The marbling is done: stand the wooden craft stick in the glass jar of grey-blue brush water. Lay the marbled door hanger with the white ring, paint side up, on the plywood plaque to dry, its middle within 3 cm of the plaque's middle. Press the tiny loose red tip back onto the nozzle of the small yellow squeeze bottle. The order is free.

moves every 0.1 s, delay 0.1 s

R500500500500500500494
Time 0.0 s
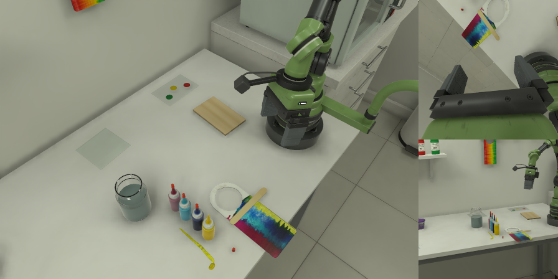C550 R536631362490598483472514595094

R498504496500500501500
R495510491500499503487
R490519482500498506500
R486528473500496508486
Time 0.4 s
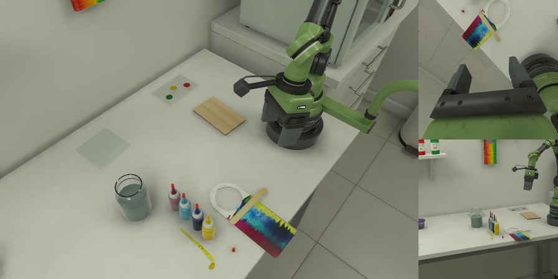C550 R534633359487598483471513595075

R483535465500495510500
R482540461500494511486
R481543460499494512500
R480544460499493512487
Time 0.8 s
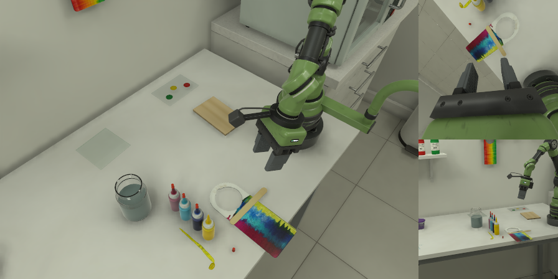C550 R528647347476595482464508593047

R480545460498493512500
R480545461498493511494
R480546462497493511500
R480546463497492511500
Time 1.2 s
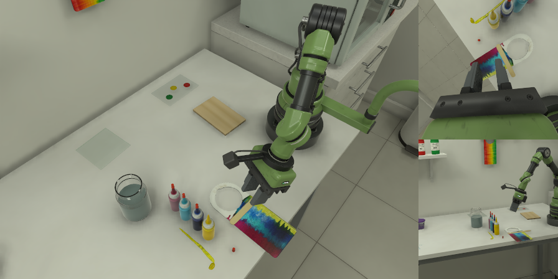C550 R521662334465591478456504589028

R479547464497492511500
R479547466497492510500
R480545471496493509500
R483541477496494508500
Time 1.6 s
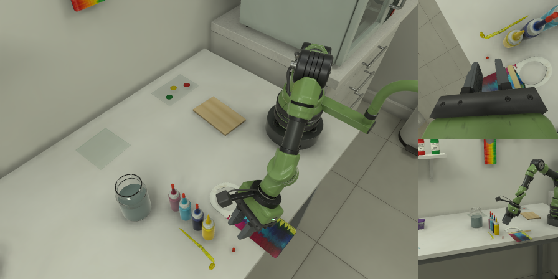C550 R514679322457586472447501585028

R489534485497496506500
R494528492
R497518496
R499510499
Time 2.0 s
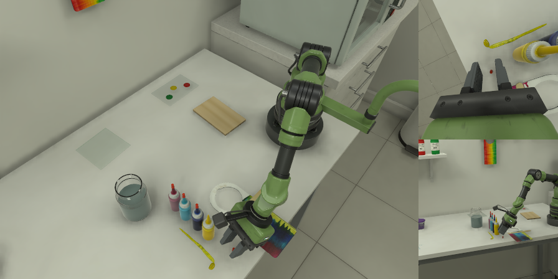C550 R511690318454583469444500583028

hold
R500500500
hold
R500499499500500500496
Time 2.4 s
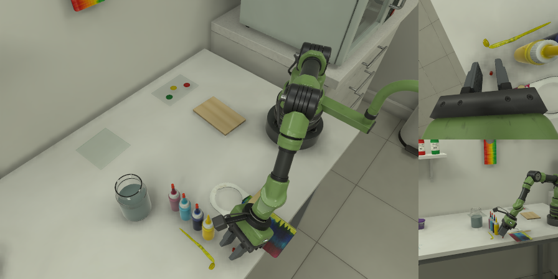C550 R511690318454583469444500583028

R500503500
R499508501
R499512502
R499511501
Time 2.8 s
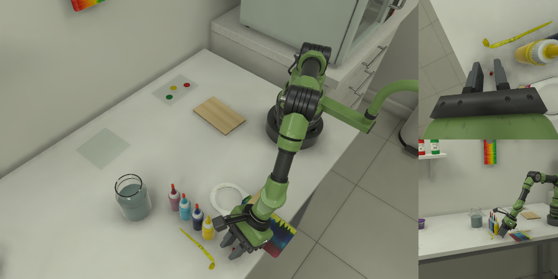C550 R511692318454583469444500583024

R500507501
R500503500500500500497
hold
R500501500500500500494
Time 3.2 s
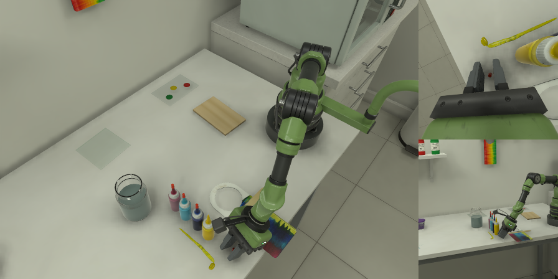C550 R511694318454583469444500583021

hold
R500500500500500500494
hold
R500500500500500500497
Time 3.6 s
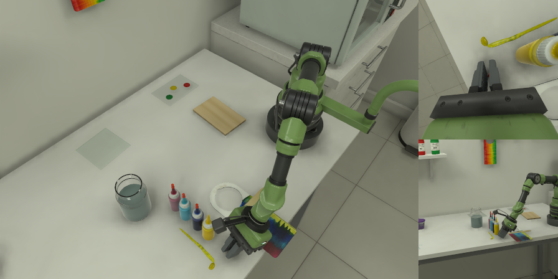C550 R511694318454583469444500583008

hold
hold
hold
R500492500
R499482500
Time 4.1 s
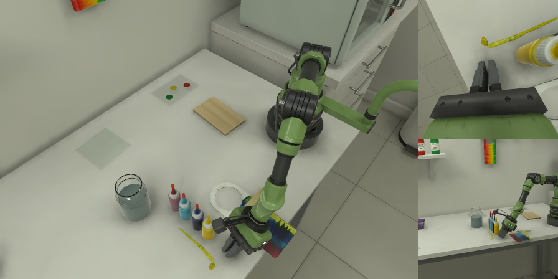C550 R511694318454583469444500583006

R497469500
R494461501
R490454503499499499500
R487451505
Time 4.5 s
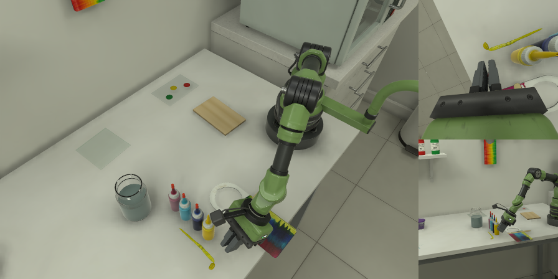C550 R509682319454583468444501583006

R484452509500500500500
R483457513
R485467513
R488477511
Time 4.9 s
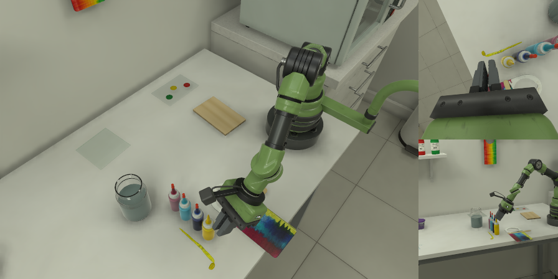C550 R504666323454583468444501583006

R493488506
hold
hold
hold
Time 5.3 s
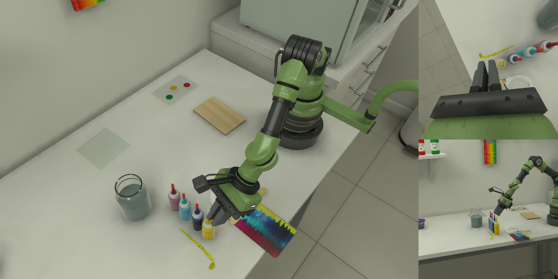C550 R502663324454583468444501583006

R492501504
R485502509
R480503512
R482504511
R488504507
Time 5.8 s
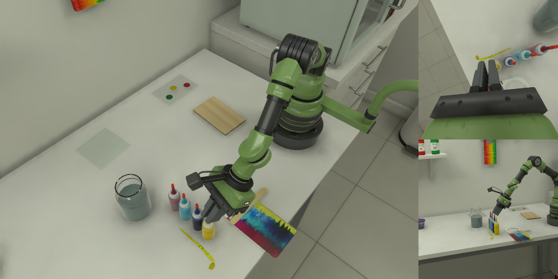C550 R497664327454583468444501583006

R494505503
R498505501
R500506500
R500505500
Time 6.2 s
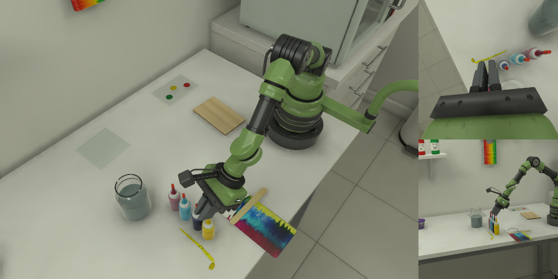C550 R495666328454583468444501583006

R500505500
hold
R500502500
hold
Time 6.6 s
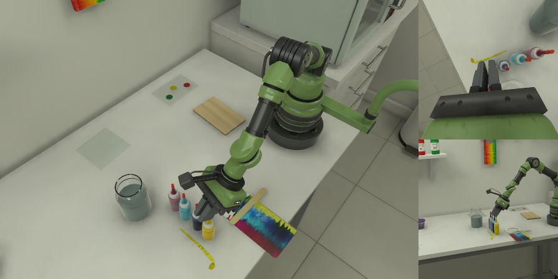C550 R495667328454583468444501583006

hold
hold
R501503500
R501505500
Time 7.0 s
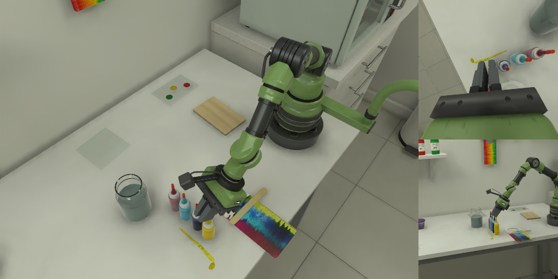C550 R495667328454583468444501583006

R501507500
R500506500
R500506500
R500507500501500500500
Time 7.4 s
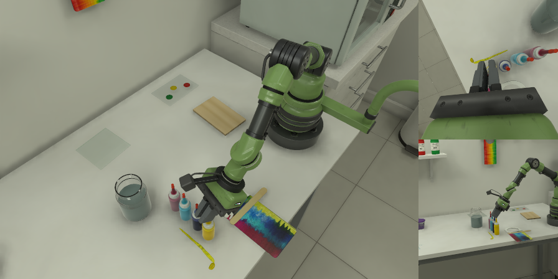C550 R495669328454583468444501583006

hold
hold
hold
R500503500
R500501500
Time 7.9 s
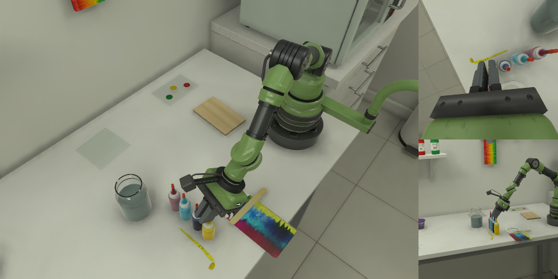C550 R495669328453583468444500583006

R500499500
R499497500
hold
hold
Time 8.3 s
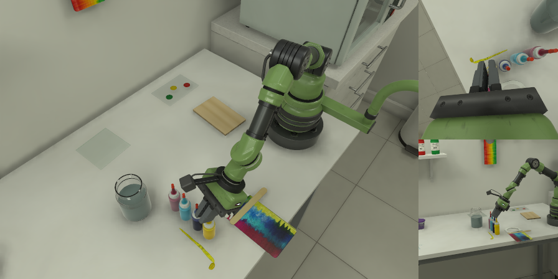C550 R495668328454583469444500583006

R500499500
hold
hold
R500501500
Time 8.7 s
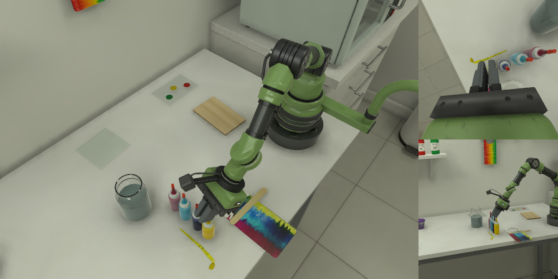C550 R495668328454583469444500583006

R500502500500500500512
hold
hold
R500501500
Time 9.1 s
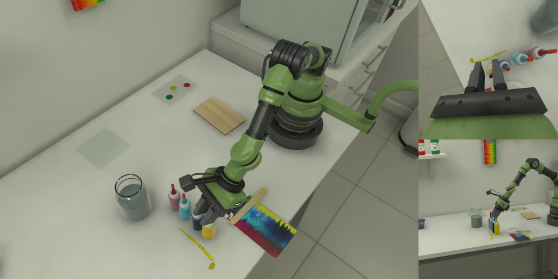C550 R495669328454583469444500583018

hold
hold
hold
R500493500
R500487501
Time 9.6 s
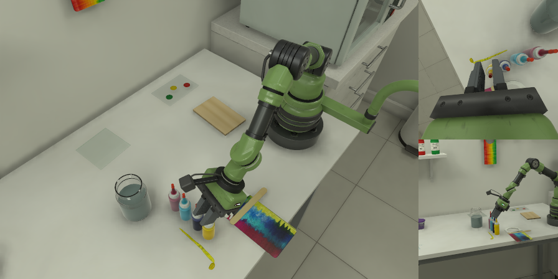C550 R495669328454583469444500583018

R504480503499499498500
R509481507499497496506
R517489514498493493500
R524501520497491491505
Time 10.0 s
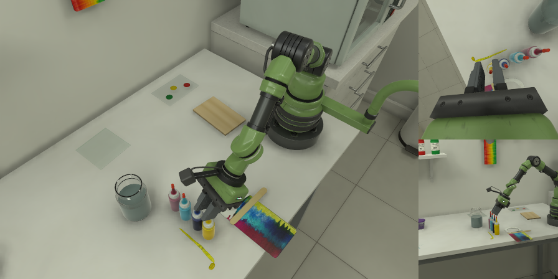C550 R497663330457584467442502582024

R528511524496490491500
R529515523496491492504
R525514519497494494500
R519512515498496497500
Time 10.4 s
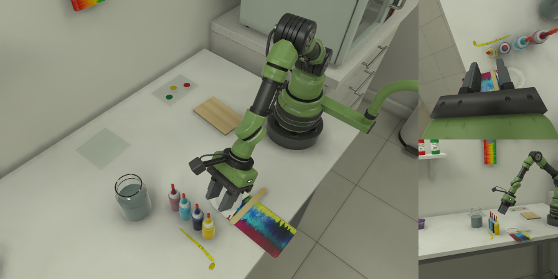C550 R506666337469586459434512574033

R514510512
R513509511499499501500
R514510511499499502504
R521515516499498502500
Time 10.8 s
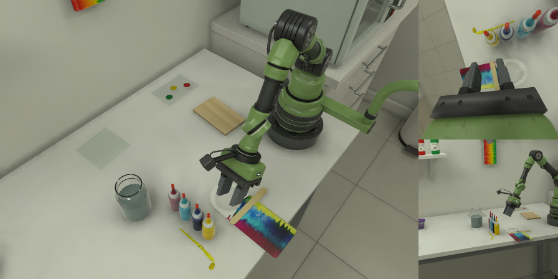C550 R511669342472585456432514572037

R527520521500498503500
R532524525501498505500
R532525526502499506500
R532526526503499507500
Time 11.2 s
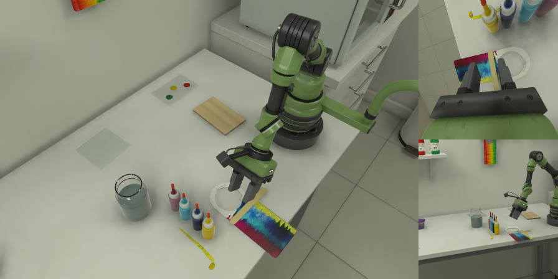C550 R521676349469584456430511571037

R530526525503499507500
R527525523503499507500
R523525519502498506500
R515524512502499504500
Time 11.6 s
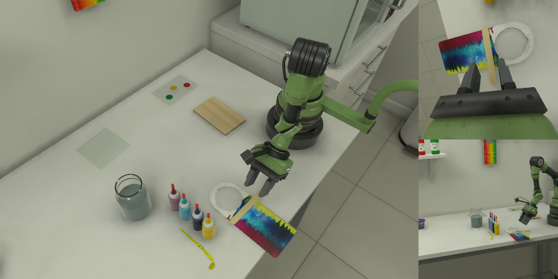C550 R531685357462583458429503570037

R507522506501499502500
R502514501
R500507500
hold
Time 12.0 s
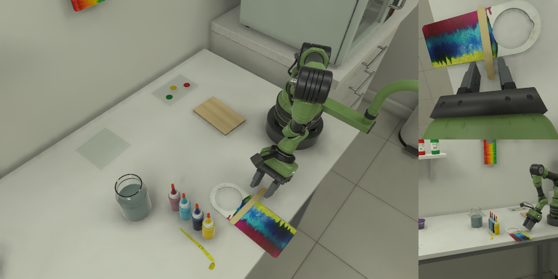C550 R534691359460582459428500569037

hold
hold
R500503501500500500497
R500507501
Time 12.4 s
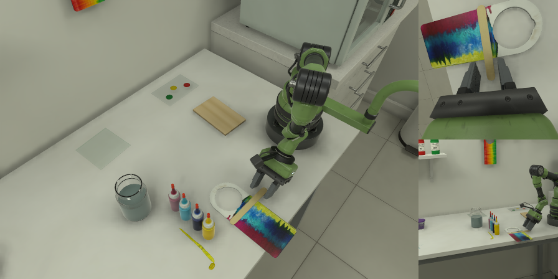C550 R534692359460582459428500569034

R500508501
R500507501
hold
hold
